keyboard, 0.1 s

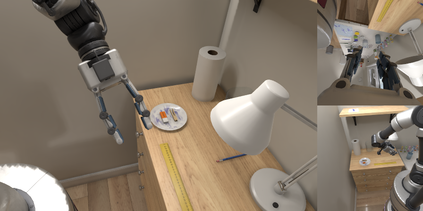R -45 352 297, 46 66 -59, 88 -23 42, 52. Camera 690, 2 70 72, 100 -4 0

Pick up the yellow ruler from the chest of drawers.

> a5 f9 w1 i2 e3 j1 x6
